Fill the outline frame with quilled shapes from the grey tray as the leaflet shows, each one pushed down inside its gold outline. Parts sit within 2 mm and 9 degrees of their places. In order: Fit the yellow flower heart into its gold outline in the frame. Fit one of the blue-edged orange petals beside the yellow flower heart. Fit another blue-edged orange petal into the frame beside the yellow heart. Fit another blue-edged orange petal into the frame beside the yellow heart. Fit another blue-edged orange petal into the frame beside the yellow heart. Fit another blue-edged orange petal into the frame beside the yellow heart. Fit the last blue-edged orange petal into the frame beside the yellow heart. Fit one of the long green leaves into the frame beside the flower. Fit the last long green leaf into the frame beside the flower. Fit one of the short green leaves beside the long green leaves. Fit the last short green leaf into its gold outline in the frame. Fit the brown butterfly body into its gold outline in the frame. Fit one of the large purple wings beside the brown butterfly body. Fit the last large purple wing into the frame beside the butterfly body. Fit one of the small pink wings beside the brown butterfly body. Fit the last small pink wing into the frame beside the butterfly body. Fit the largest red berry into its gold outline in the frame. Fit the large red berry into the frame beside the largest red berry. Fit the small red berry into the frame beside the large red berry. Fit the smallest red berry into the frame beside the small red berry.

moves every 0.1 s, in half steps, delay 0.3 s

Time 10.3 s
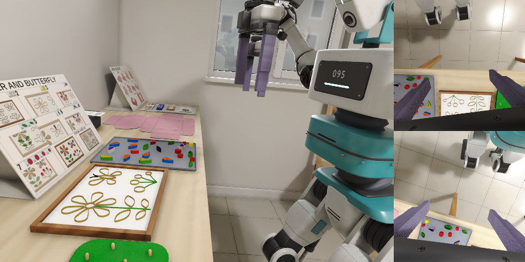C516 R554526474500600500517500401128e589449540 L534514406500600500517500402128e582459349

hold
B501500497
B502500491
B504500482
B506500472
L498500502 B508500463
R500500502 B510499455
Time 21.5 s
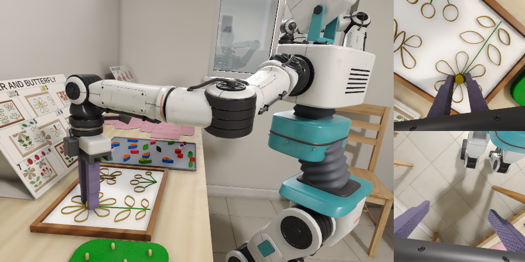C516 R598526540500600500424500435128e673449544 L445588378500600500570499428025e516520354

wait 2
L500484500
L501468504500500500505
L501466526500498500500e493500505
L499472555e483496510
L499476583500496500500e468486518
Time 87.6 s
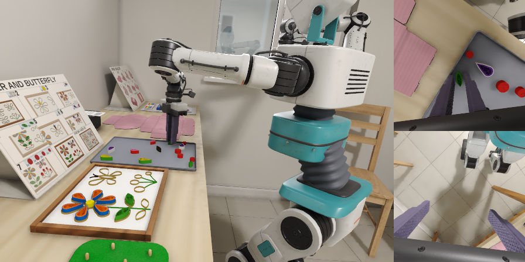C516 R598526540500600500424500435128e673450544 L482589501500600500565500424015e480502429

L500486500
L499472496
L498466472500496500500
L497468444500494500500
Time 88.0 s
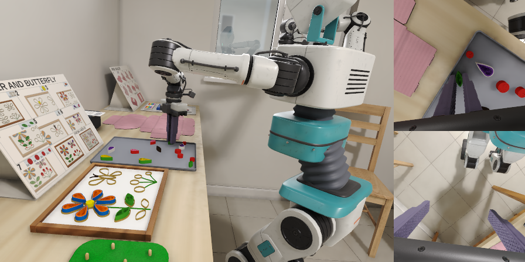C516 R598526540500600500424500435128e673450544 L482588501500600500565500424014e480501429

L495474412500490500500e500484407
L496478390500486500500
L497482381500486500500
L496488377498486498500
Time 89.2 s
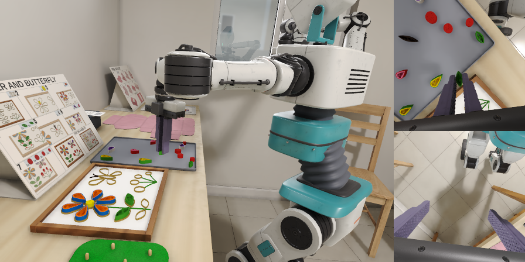C516 R598526540500600500424500435128e673450544 L479577436500600501583501444014e502510363

L494506376496486499500
L494508376498486498500
L494510376498484500500e587516469
L494512380498484500495e576514478
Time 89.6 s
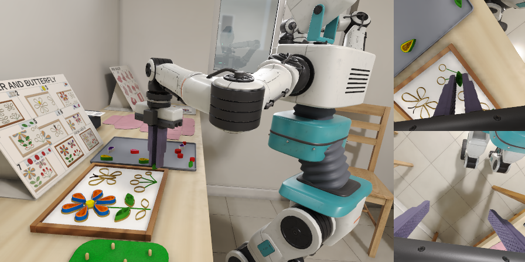C516 R598526540500600500424500435128e673449544 L478578409500600501588500453014e523518349

L496514394498486500500e561508486
L496516410498488500500e543504492
L498516436498492500500e526504497
L497514460498494500500
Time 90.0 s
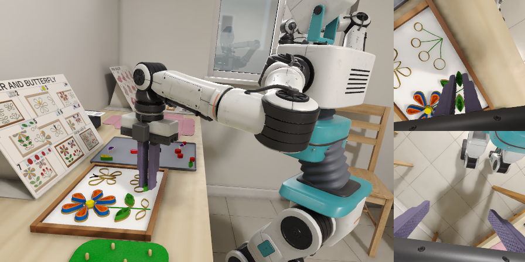C516 R598526540500600500424500435128e673449544 L477580383500600501593500463014e540521344

L499508480
hold
L500500500
hold
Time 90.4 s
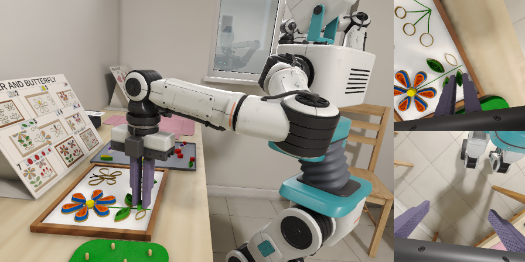C516 R598526540500600500424500435128e673449544 L476583373500600500595500468014e545521343

L500502500
L500508500
L500514498
L498516498
L498514500
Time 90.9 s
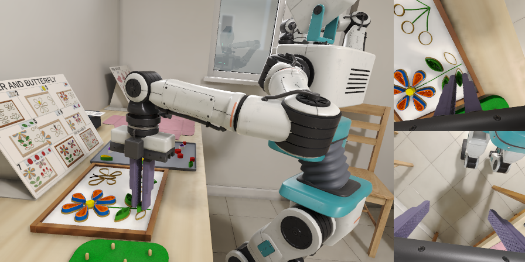C516 R598526540500600500424500435128e673449544 L476584373500600500595500468014e545521343

L500514500
L500512500
L500506500
L500504500
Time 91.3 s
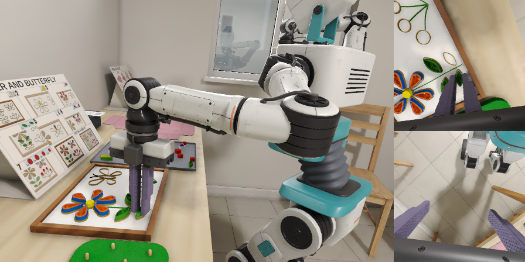C516 R598526540500600500424500435128e673449544 L476587373500600500595500468014e545521343

hold
hold
L500504500500500500510
L500504500500500500508
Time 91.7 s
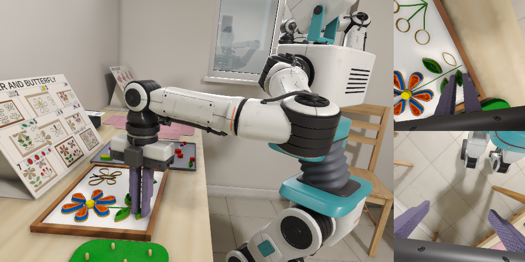C516 R598526540500600500424500435128e673449544 L476588373500600500595500468013e545521343

hold
hold
hold
hold
hold
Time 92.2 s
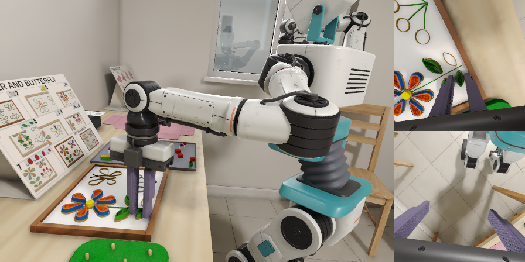C516 R598526540500600500424500435128e673449544 L476588373500600500595500468023e545521343

hold
L500484500
L501468504e498500500
L509464525e498492498
L519468552500498500500e490472497
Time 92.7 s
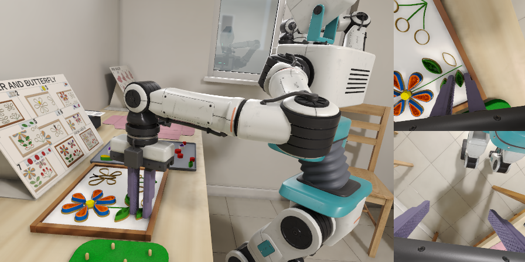C516 R598526540500600500424500435128e673449544 L476587373500600500595500468021e545521343

L526472579
L533478601500496500500
L539486610e455500510
L539490612502496498500
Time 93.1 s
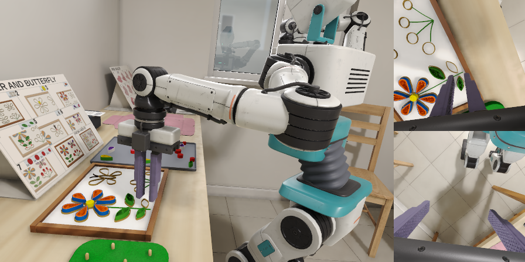C516 R598526540500600500424500435128e673449544 L480579384500600500595500469021e543517343

L539494610
L539500612502496500500e419490529
L541504612e408486540
L539506612502496500500e400480551
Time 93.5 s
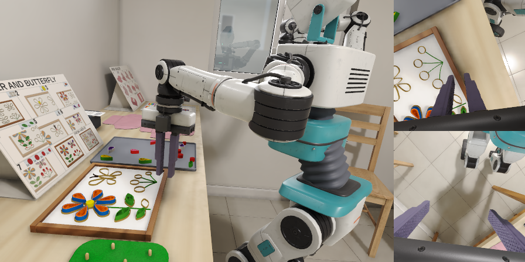C516 R598526540500600500424500435128e673449544 L488577408500600499596500472021e530515346

L539512612
L537518610502496498500
L533524597
L526528579502498500500
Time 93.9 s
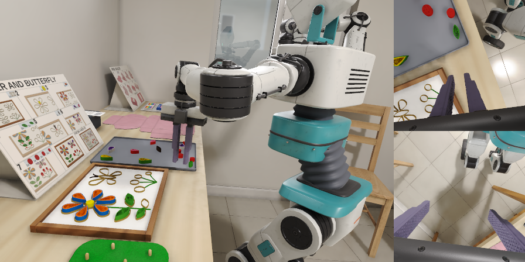C516 R598526540500600500424500435128e673449544 L497578433499600499597500474021e507511359

L517526554
L510524533504498499500
L504514516
hold
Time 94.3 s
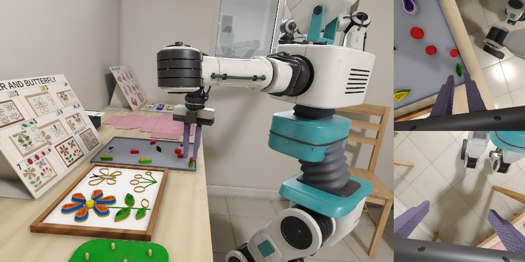C516 R598526540500600500424500435128e673449544 L503584450500600499597500476021e491506377

hold
L498500500500500500500
hold
L500506500500496500500
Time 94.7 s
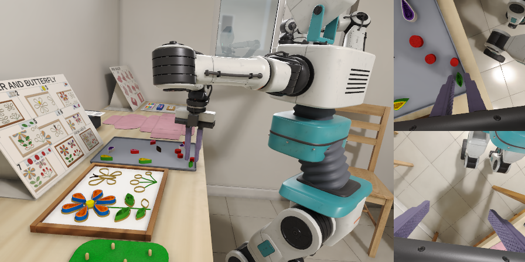C516 R598526540500600500424500435128e673449544 L504586452500600500597500477021e490506379

L500518498500490500500
L498518498500490500490
hold
L500502500
hold
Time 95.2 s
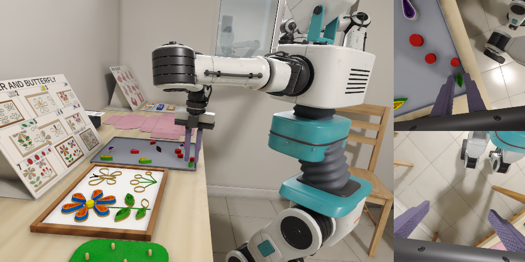C516 R598526540500600500424500435128e673449544 L504588451500600500598500481021e489506379

hold
hold
hold
hold
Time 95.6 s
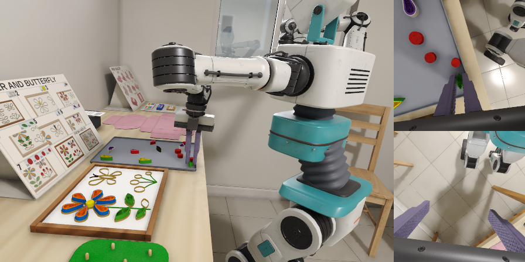C516 R598526540500600500424500435128e673449544 L504589451500600500598500482014e489506379

L500486500
L497470496
L491462477500496500500
L480464452500490500500
L468468425500484500500
L459474402498480500500e591532407
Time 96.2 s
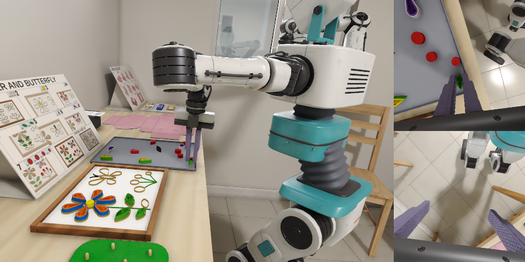C516 R598526540500600500424500435128e673449544 L503584451500600500599500483014e492506375

L456482393498478500500
L454490393500478500500
L453498389498478500500
L453502389498478500500e582518463
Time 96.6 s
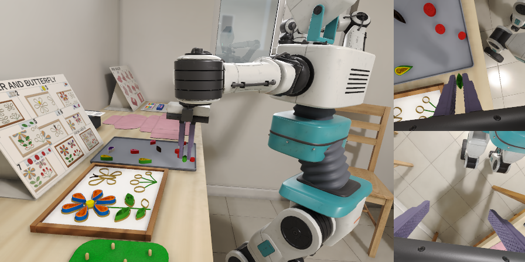C516 R598526540500600500424500435128e673449544 L496578433500600501600500496014e511512356

L453506389498478500500e573520472
L454512393498480500495e556514483
L459516404496480501500e539504489
L465520420496482501500e527502492
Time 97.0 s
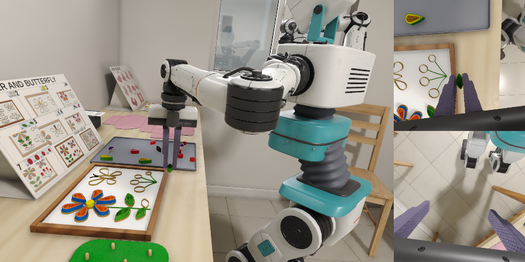C516 R598527540500600500424500435128e673449544 L485577409500600501599499513014e531517346

L474522443498486500500
L483520466498490502500
L492512483
hold
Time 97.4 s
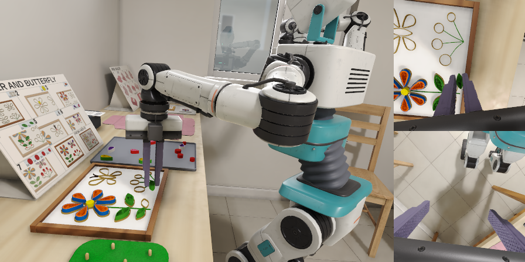C516 R598526540500600500424500435128e673449544 L477581389501600501596499527014e537518344

hold
hold
L500506502
L500514500500498500500
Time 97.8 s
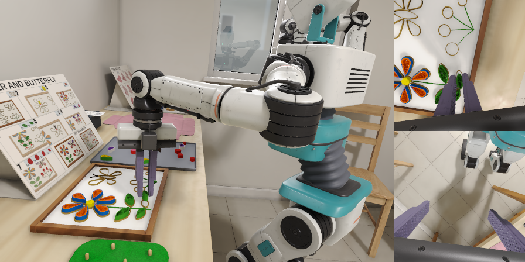C516 R598526540500600500424500435128e673449544 L476583386500600500596500530014e538518344

L498516500
L498516500
L500514500
L500512500
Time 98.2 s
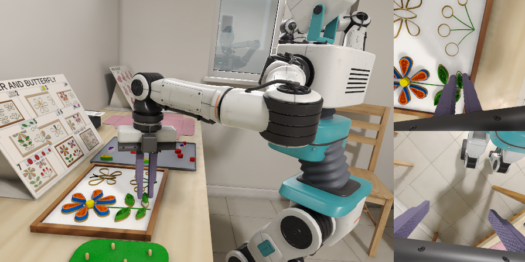C516 R598526540500600500424500435128e673449544 L476586386500600500595500531014e538518344

hold
L500504500
hold
hold
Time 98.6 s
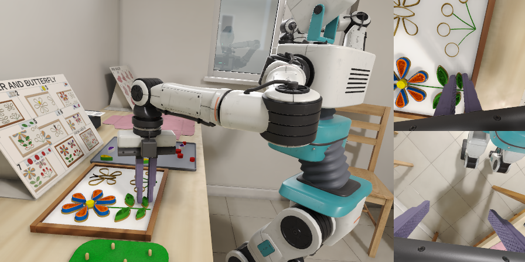C516 R598526540500600500424500435128e673449544 L476588386500600500595500530013e538518344

L500504500502500500510
L500504500502500500508
hold
hold
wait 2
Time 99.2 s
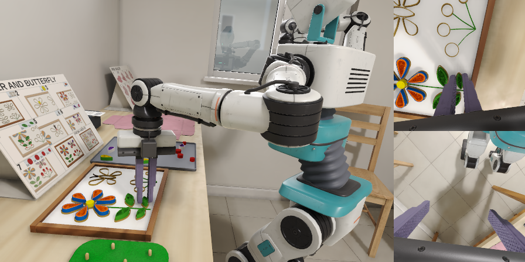C516 R598526540500600500424500435128e673449544 L476588386500600500595500530013e538518344

hold
hold
L500484500e498506502
L501468504
L499466526500498500500
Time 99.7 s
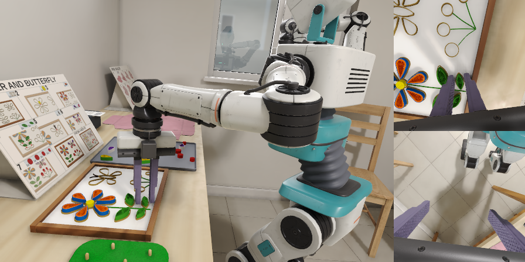C516 R598526540500600500424500435128e673449544 L476588386500600500595500530021e538518344

L497470553
L495474583498496498500e436494518
L495478603500494498500e419492529
L494484612500492500500e414484535
